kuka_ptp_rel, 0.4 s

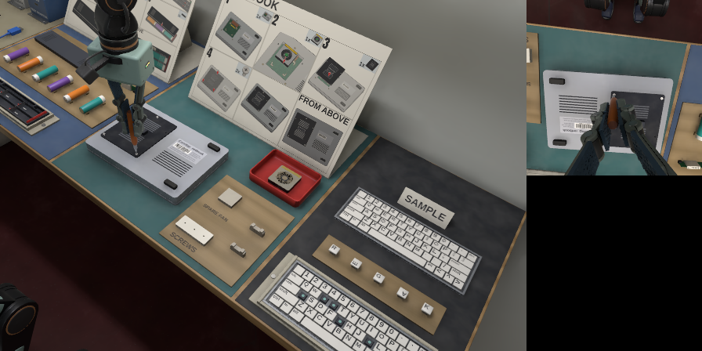R joints -22 30 -28 115 21 39 139, 465 -12 110, 0 -1 -100, -37 93 -1, 11. Torso joints 371. Base. Camera 21 -596 739, 59 35 -73, 59 -80 9

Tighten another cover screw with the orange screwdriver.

PTP_REL {A1 1.02, A2 -2.50, A3 1.82, A4 -0.01, A5 -3.50, A6 1.24, A7 -8.54}
GRIP(6.0)
